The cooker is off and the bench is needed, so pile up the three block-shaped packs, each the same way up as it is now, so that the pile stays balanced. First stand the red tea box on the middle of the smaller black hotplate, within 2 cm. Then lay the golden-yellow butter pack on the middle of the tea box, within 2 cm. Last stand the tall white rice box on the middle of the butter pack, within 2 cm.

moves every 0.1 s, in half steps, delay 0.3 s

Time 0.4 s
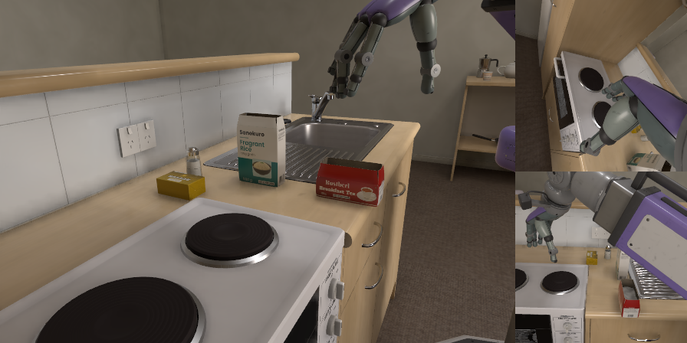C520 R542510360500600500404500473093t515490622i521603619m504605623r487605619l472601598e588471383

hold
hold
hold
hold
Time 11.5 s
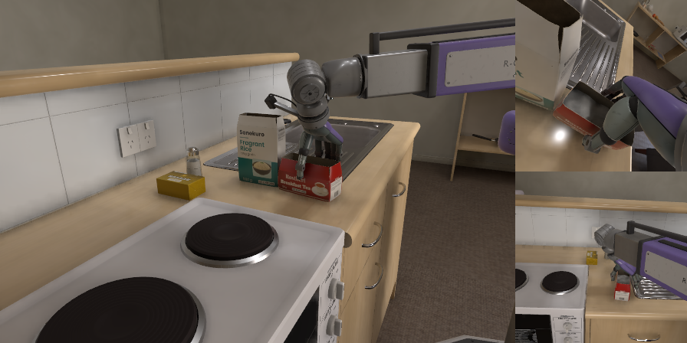C520 R532571445486599498561510579081t515500622i521597621m504595623r487597620l472595602e550517423

Rt500498500i500497501m500495500r500494500l500496501
Ri500496501m500495500r500494500l500496501
Ri500495501m500495500r500495500
Ri500495501m500495500r500495500l500501500
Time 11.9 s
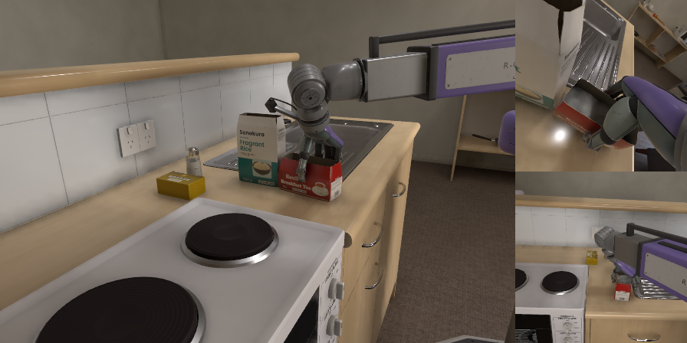C520 R532571445486599498561510579073t515503622i521593622m504589623r487593619l472590604e550517423

Ri500495500m500495500r500495500
Rm500499500r500495500l500501500
Ri500497500m500501500r500495500l500497501
Ri500495500r500495500l500496501
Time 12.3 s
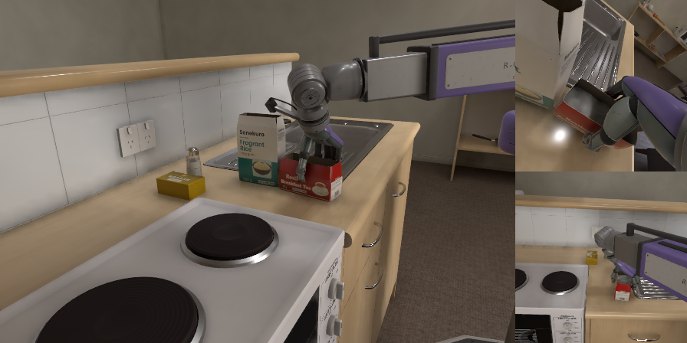C520 R532571445486599498561510579069t515501622i521588623m504584623r488587619l472587605e550517423

Ri500494500r500495500l501496501
Rr500499500l501497501
Rt499501500i500501500
Rt499507500i500499500m500498500r500499500l500496501
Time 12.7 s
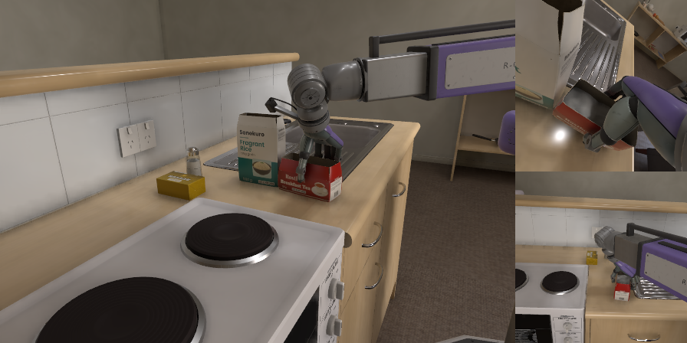C520 R532571445486599498561510579066t516501622i521581623m504583623r487580619l472585606e550517423

Rt500512500i500496500m500497500l500495501
Rt500513500i500493500m500496500
R500496500500498500500t500510500i500492500r500497500
R502480495500492500500m500497499l500501500
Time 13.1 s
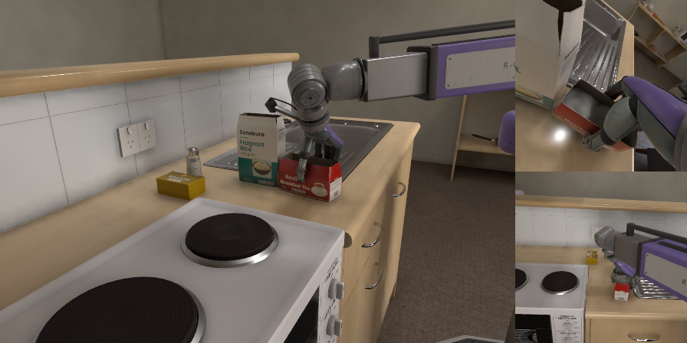C520 R532571445486599498561510579065t515502622i521581623m504583623r487580619l473582606e550517423

R502462487500484500500t498508499i500491500
R495452475500474500500
R486450467500466500500
R476460461501462502500
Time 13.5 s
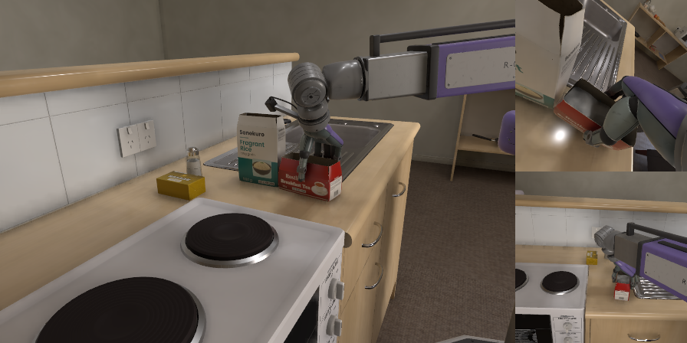C520 R532568444486599497557510581061t516505623i521582623m504582623r487580620l472579607e551513422

R472472461501462502500
R470480462500462500500
R471484464500464500500
R471488464500464500500
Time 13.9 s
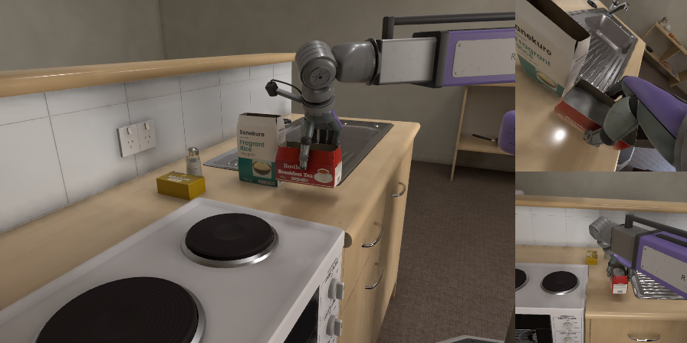C520 R528560436487599494536510593061t516506623i521582623m504582623r487581620l472580607e553507414

R472490465498464501500
R471492468498462501500t497508499m500497500l500499500
R472492470499462503500
R472494470501462502500
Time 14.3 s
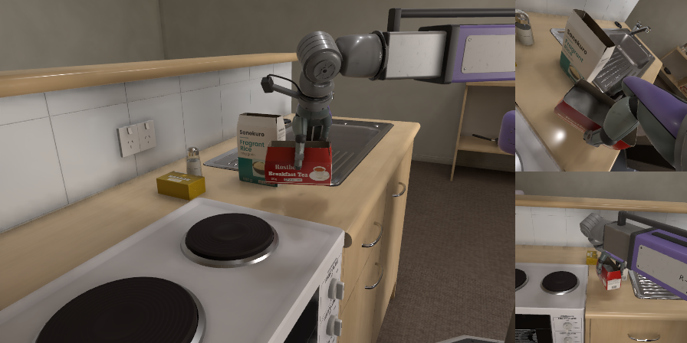C520 R522557428490599491509510599061t516506623i521582623m504582623r487581620l472580607e553505409

R472494470500464500500
R471496468498464501500
R471496468498462501500
R471498468498462501500
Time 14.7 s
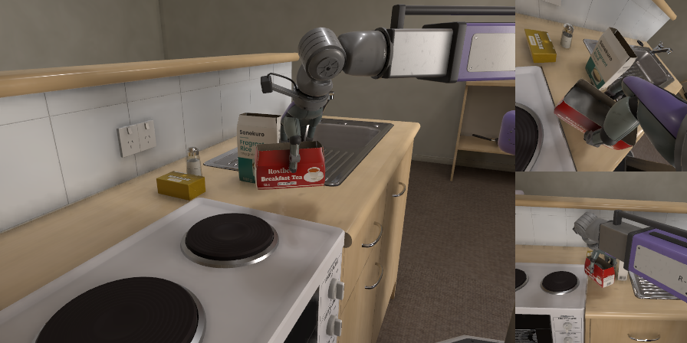C520 R515556421492599489482509598061t515506623i521581623m504582623r487581620l472579607e552504405

R469498469498464501500
R468498467501464502500
R468498467501462502500
R467498466498462501500
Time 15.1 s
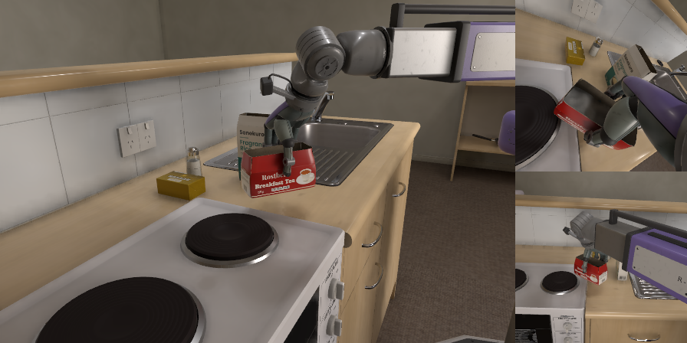C520 R509556414496599487456510589061t515506623i521581623m504582623r487581620l472579607e551504403

R466498464498462501500
R464500460498464501500
R461502458498464501500
R455504452498464501500
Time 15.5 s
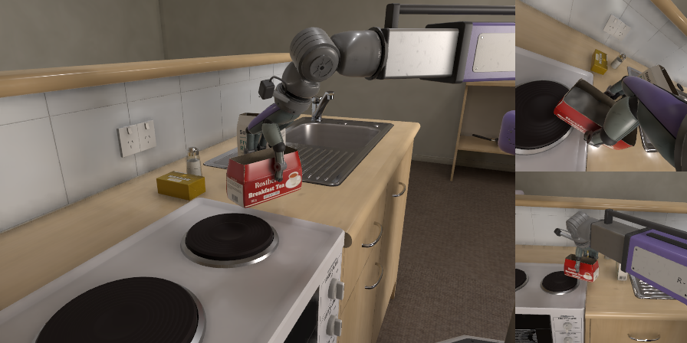C520 R502556407500599486433510574061t515506623i521581623m504582623r487581620l472579607e547504401

R451508449500466500500
R459514454500476500500
R471518468498488501500
R487514484
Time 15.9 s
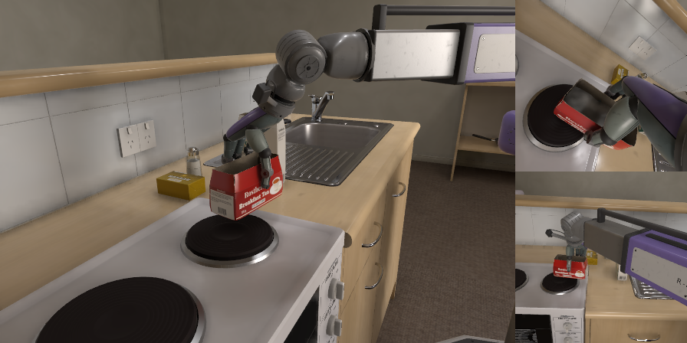C520 R493557397503599486416510553061t515506623i521581623m504582623r487581620l472579607e539505397

hold
hold
hold
hold
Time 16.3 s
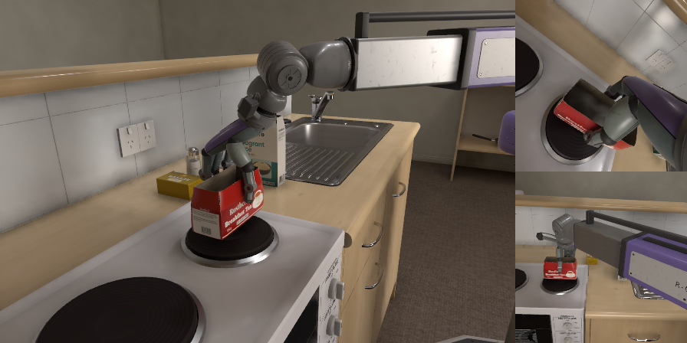C520 R487561391504599487412510546061t515506623i521581623m504582623r487581620l472579607e536508395

hold
R502494504
hold
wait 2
R501500502
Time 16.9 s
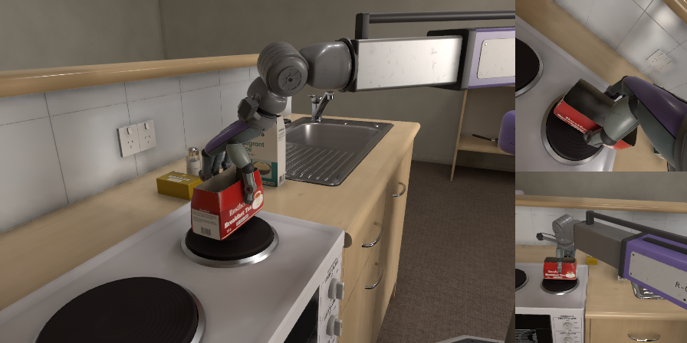C520 R487560391504599486412510546061t515506623i521581623m504582623r487581620l472579607e536508395

R501502502
R500506500
R500506500
R502506499
R502506499
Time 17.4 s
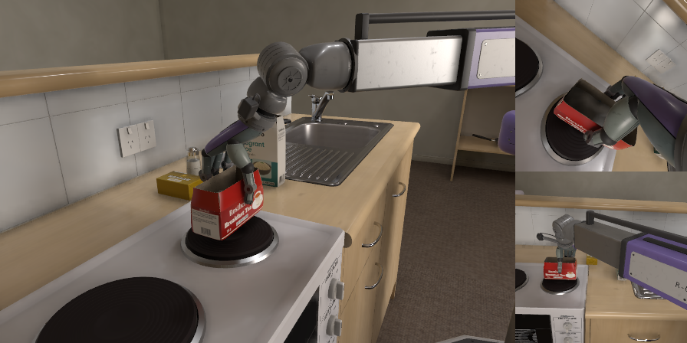C520 R487561391504599486412510546061t515506623i521581623m504582623r487581620l472579607e536509395

R500506500
R500506500
R503506501
R503506501
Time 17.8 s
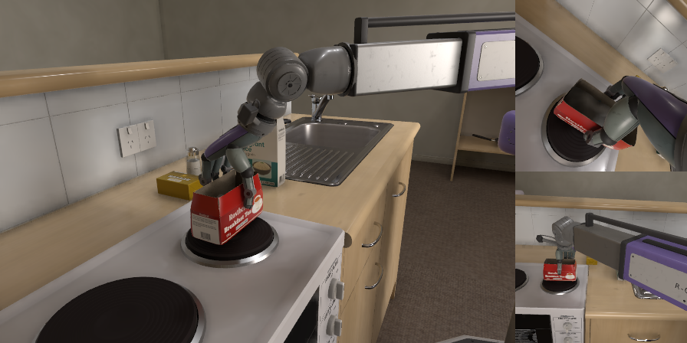C520 R487563391504599487412510546061t515506623i521581623m504582623r487581620l472579607e535510394

R501506502
R501506502
R501506502
R501506502
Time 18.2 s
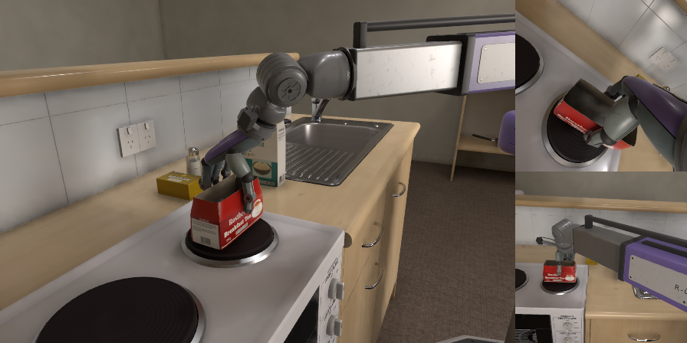C520 R487565390504599487412510546061t515506623i521581623m504582623r487581620l472579607e535512394

R503496501
hold
hold
hold
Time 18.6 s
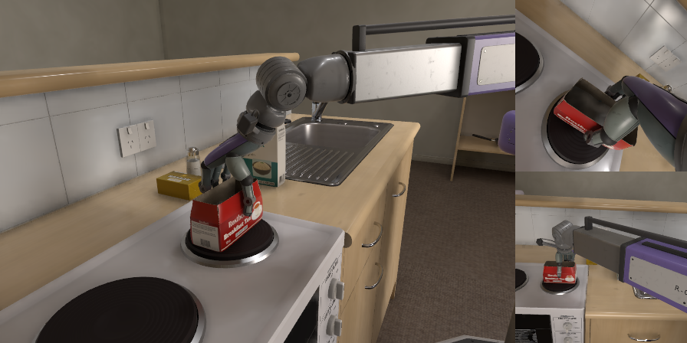C520 R487566390504599486412510546061t515506623i521581623m504582623r487581620l472579607e535512394

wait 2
R501500502t499504500i500496500m500499500r501498500l500499500
Rt500499500i500499500m500499500r500499500l499500500
R501496502i500501500m500501500r500501500l500501500
R501494502
R501494502t500500499i500501500m500502500r500502500l501502500
